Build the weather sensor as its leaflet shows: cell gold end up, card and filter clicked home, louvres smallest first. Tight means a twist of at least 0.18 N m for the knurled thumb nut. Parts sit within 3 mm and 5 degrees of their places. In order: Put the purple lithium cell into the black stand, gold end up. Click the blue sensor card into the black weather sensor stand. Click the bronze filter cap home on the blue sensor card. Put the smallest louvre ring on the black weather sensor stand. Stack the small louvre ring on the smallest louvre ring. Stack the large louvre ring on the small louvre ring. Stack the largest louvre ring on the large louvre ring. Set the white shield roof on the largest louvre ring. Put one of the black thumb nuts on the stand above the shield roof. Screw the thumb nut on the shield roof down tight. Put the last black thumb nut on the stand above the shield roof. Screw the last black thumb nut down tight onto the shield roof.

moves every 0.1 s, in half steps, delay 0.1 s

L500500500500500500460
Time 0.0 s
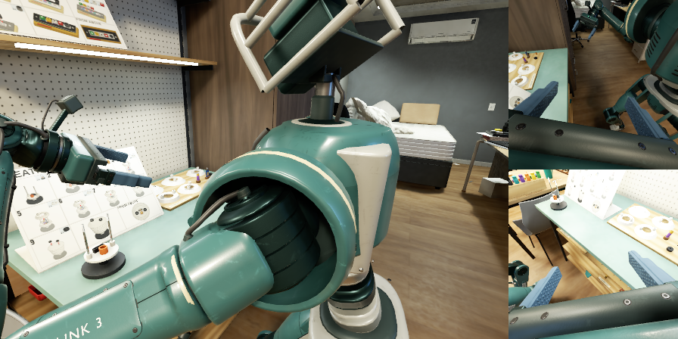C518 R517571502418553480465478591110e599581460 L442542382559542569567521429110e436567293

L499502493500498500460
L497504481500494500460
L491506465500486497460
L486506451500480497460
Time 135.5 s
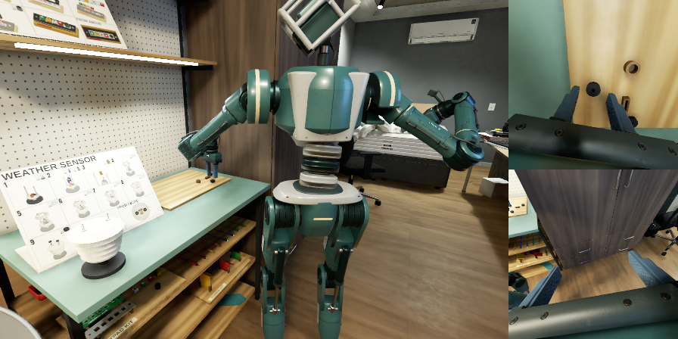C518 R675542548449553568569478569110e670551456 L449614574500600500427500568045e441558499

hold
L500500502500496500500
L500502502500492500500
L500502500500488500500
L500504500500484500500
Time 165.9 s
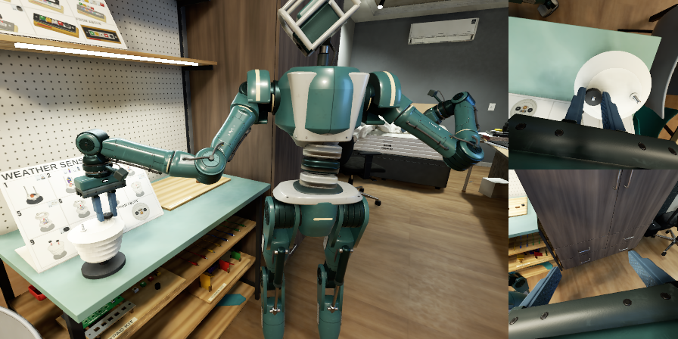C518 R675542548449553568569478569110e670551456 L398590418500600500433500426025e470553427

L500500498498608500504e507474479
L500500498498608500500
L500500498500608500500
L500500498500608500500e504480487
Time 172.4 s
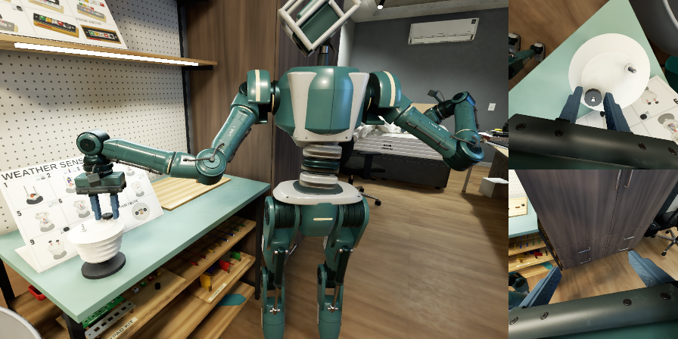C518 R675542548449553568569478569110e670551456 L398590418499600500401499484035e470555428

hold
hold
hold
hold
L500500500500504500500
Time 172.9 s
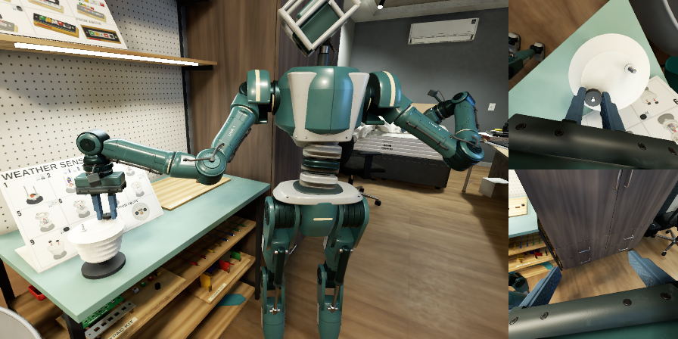C518 R675542548449553568569478569110e670551456 L398590418499600500401499483025e470555428

L500500500500508500500
L500500500500532500500
L500500500500570500500
L500500500500596500500e505476479
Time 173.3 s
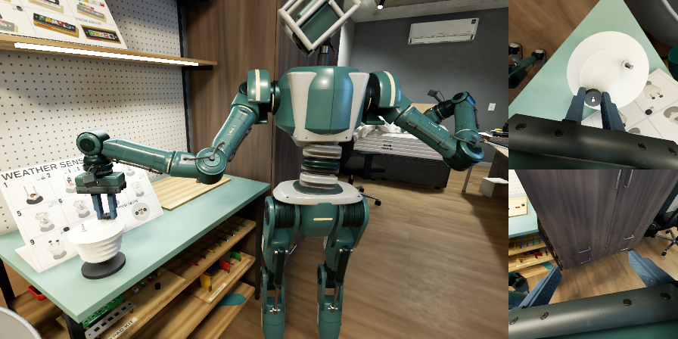C518 R675542548449553568569478569110e670551456 L398590418499600500400499502025e471554427

L500500500500602500500
L500500500500602500500
L500500500500604500500e504474481
L500500500500604500500
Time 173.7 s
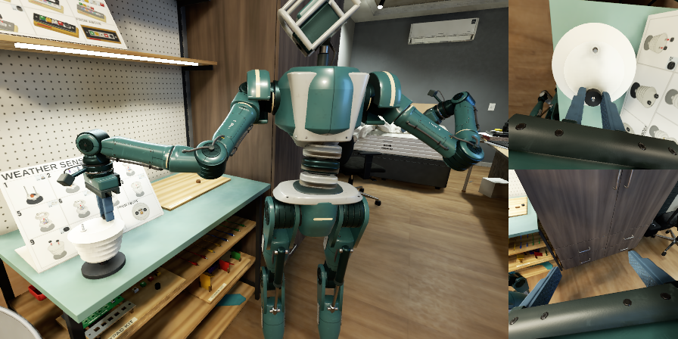C518 R675542548449553568569478569110e670551456 L398590418499600500430499571025e472548422

L500500500500604500500e501486492
L500500500500604500500e500496498
L500500498500604500500e499494496
L502500498500604500500e498500500
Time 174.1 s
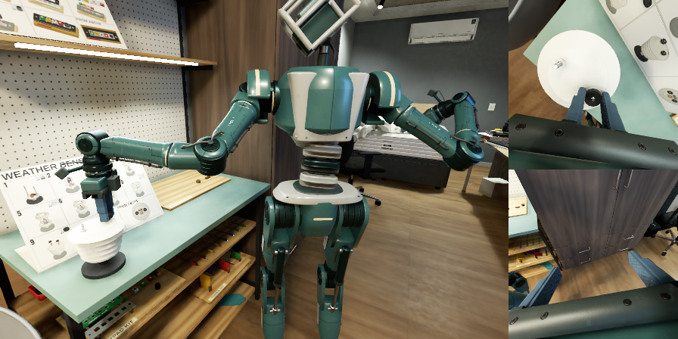C518 R675542548449553568569478569110e670551456 L398590418500600501501499600025e473544420

L502502498500604500500e500500500
L500504498500604500500e498502502
L500504498500602500500e500500500
L500506498498602500500e500504502
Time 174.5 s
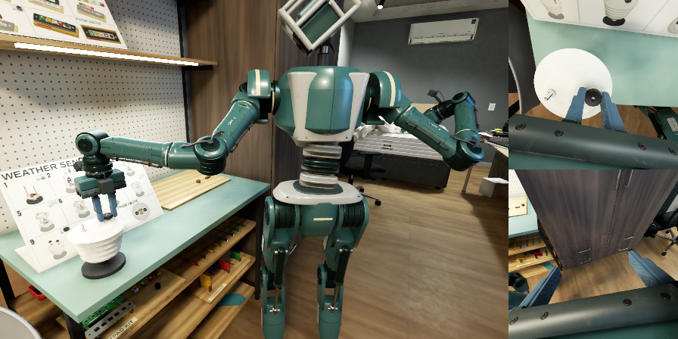C518 R675542548449553568569478569110e670551456 L398590419500600501572499570025e472544420

L500508498498604500500e500502500
L499508496500604500500e500506502
L499510496500604500500e500502500
L499510496500594500500e501506504
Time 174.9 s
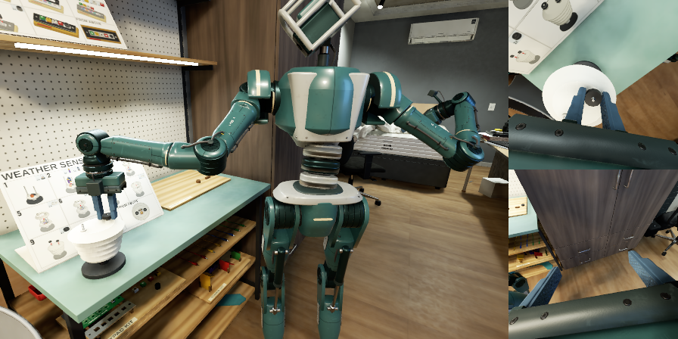C518 R675542548449553568569478569110e670551456 L398590419500600500600500499025e472544420

L499510496500576500500e501506504
L499510496500558500500e502498498
L500510498498548498500e501492496
L500508498498536498500e500496498
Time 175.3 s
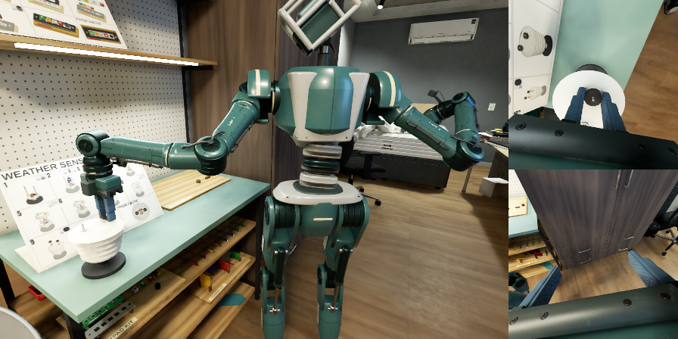C518 R675542548449553568569478569110e670551456 L398591418500600500586500449026e473544420

L500508500500520500500e500502500
L500506500500510500500e501508504
L500506500500508500500e499510506
L500506500500506500500e499508504
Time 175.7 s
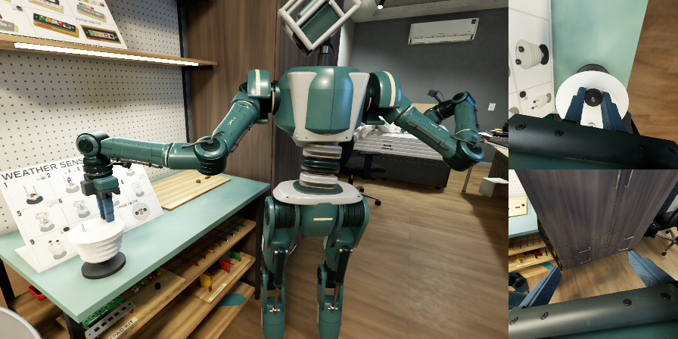C518 R675542548449553568569478569110e670551456 L398591418500600499577500437026e472544420

L500506500500506500500e499508504
L500506500500506498500e499508504
hold
hold
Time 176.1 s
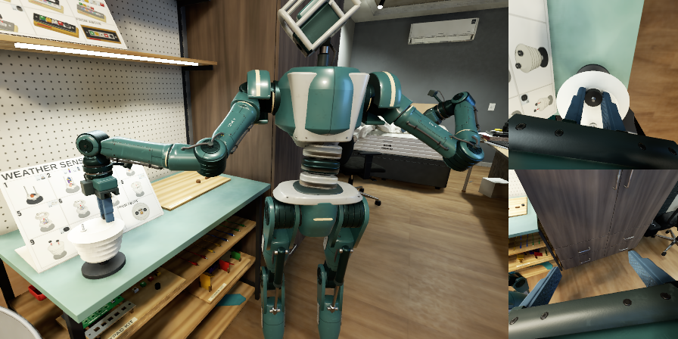C518 R675542548449553568569478569110e670551456 L398591418500600499574499433026e472546421

hold
L500508500
L500510500
L500512500
L500514500
hold
L500516500502500500500
L500518500502514500500
L500516500500530500500
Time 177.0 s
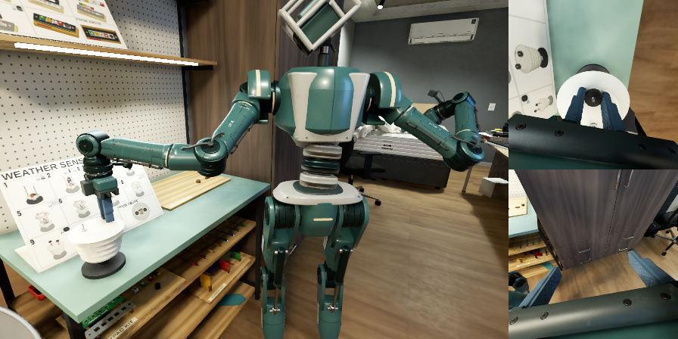C518 R675542548449553568569478569110e670551456 L398591418500600500573500432026e472546421

L500514500500538498500
L500514498500540498500
L500514498500540500500e502500500
L500514500500538500500
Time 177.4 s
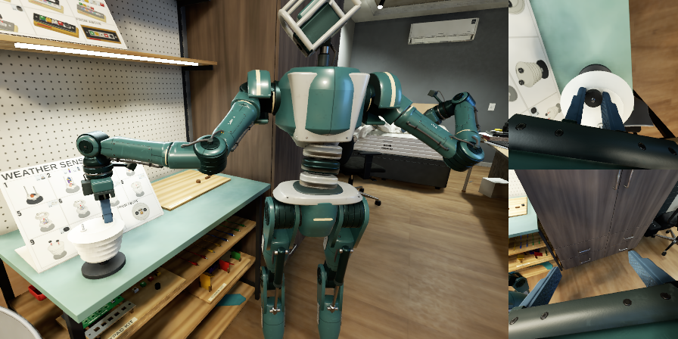C518 R675542548449553568569478569110e670551456 L398592418500600500554500416025e472543419

L502514500500524498500
hold
hold
L498502500500500500500
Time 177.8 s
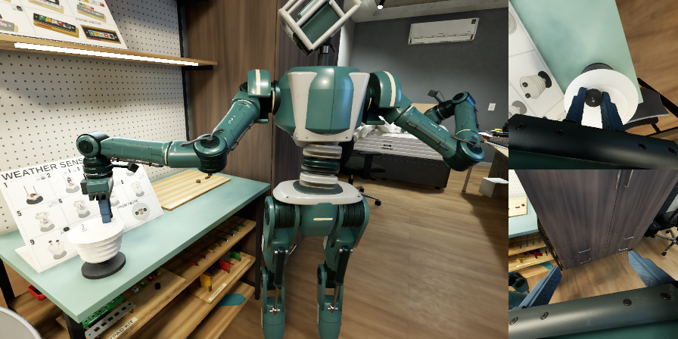C518 R675542548449553568569478569110e670551456 L398592418500600500538500407024e473543419

hold
hold
hold
L498502500500500500511
hold
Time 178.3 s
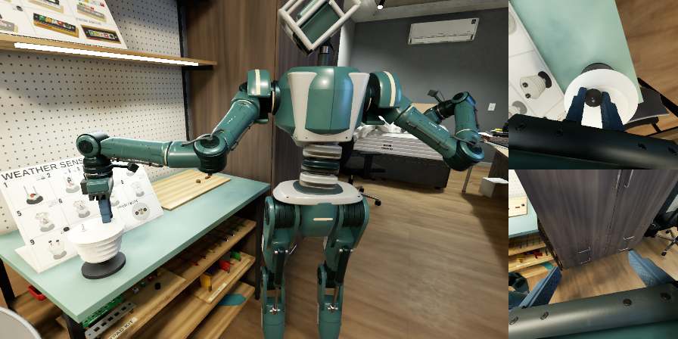C518 R675542548449553568569478569110e670551456 L398592418500600500538500407024e473542419

hold
hold
hold
L502502498
L504502498500498498500
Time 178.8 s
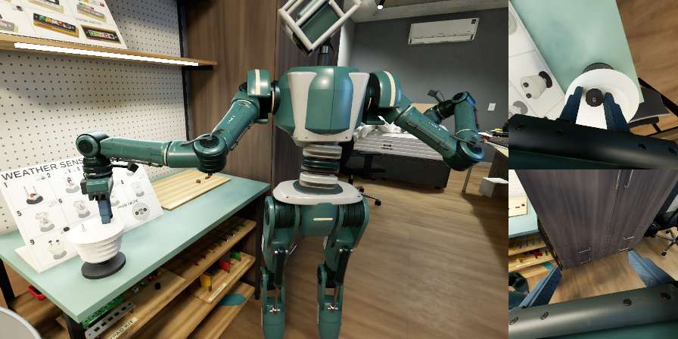C518 R675542548449553568569478569110e670551456 L398592419500600500538500407035e473542419

L504502498500494498500
L502502498500488500500
L500502498500458500500
L500502500500422500500e498522512
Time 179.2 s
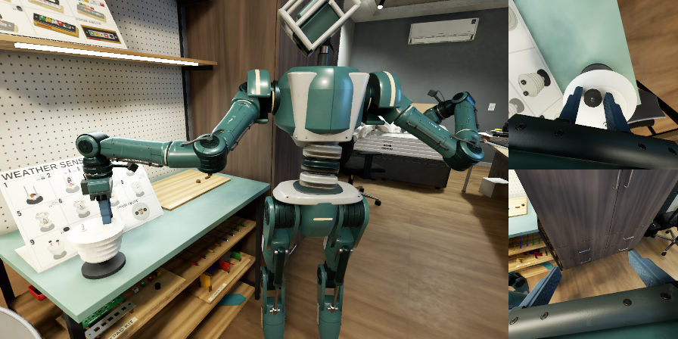C518 R675542548449553568569478569110e670551456 L398591418500600500546500411035e473542419

L500502500500402500500
L498502500500398500500e496526519
L500500500500398500500
L500500500500398500500e493528521
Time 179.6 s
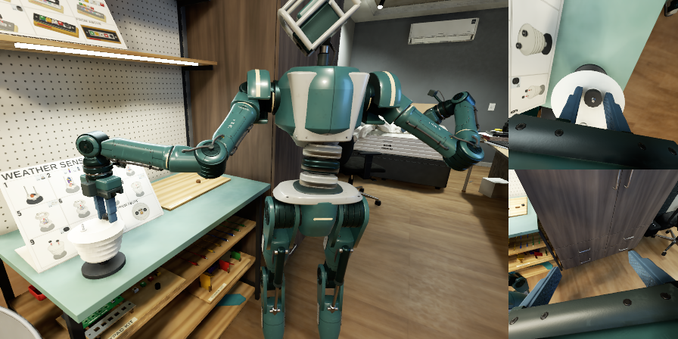C518 R675542548449553568569478569110e670551456 L398591418500600500593500463035e472547422

L500500500500398500500
L500500500500398500500e491528523
L500500500500398500500
L498500502500398500500e495510509
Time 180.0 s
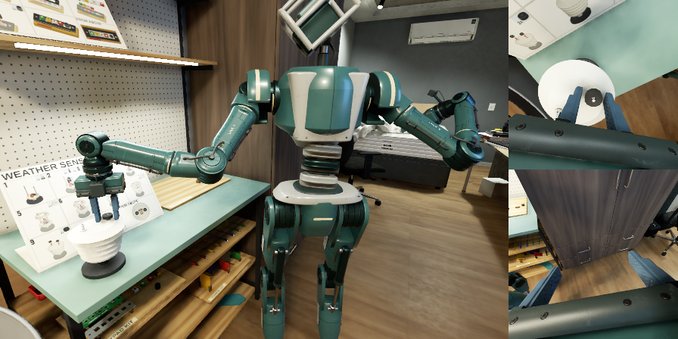C518 R675542548449553568569478569110e670551456 L398591418500600500592500539035e471553426

L500500500500398498500e500496498
L500498500500398500500
L500498500498398500500e500500500
L498500502500400500500e500498498
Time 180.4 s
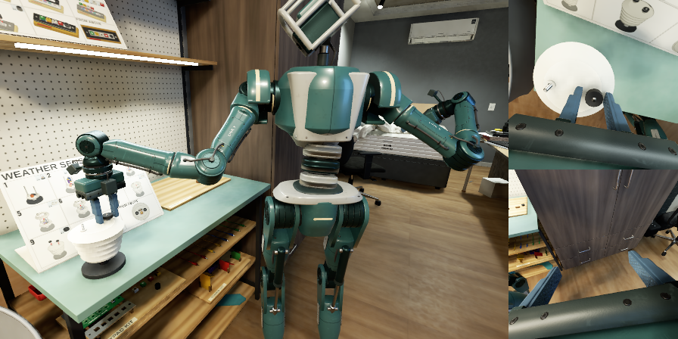C518 R675542548449553568569478569110e670551456 L398591418500600501538500592035e470555428

L500500500500398500500e500500500
L500500500500398500500e502498498
L500498500500398500500e502498498
L500498498500398500500e500502500
